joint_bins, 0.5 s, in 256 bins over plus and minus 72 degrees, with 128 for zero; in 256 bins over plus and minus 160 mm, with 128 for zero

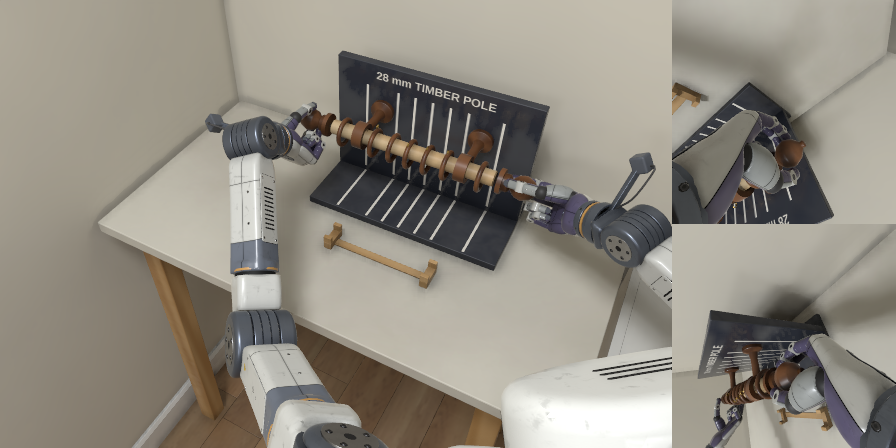R joints 69 13 -65 79 57 -37 132, 682 150 181, 13 99 0, 77 -10 -63, 28, tips 15 25 124, 24 68 125, 6 68 124, -10 43 56, -22 41 51. L joints 48 38 10 68 48 -74 152, 731 545 179, 99 -14 7, -6 1 100, 42, tips 15 -18 124, 24 -75 125, 6 -75 125, -10 -41 58, -22 -40 53. Torso joints 637. Base. Camera -138 130 866, 65 28 -71, 38 -93 -2

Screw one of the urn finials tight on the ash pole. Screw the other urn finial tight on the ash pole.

112 126 135 130 76 154 118 79 128 127 128 128 128 128 128 129 128 128 127 130 128 128 129 179 123 93 75 104 96 125 111 128 128 128 128 128 128 128 128 128 128 130 130 129 129 130 128 128 128 128
